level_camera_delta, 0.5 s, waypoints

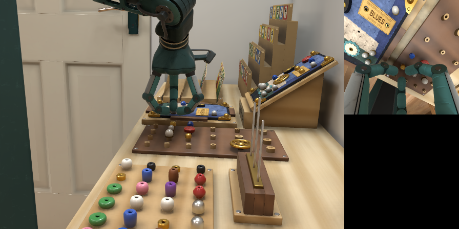R 6 216 771, 1 100 1, -2 1 -100, 18, tips 0 -17 136, 15 9 136, -15 9 136. Base. Camera 248, 0 27 96, 100 -2 0

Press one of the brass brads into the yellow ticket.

R500503496499500500501t500500500i500500500m501500500 B500500500
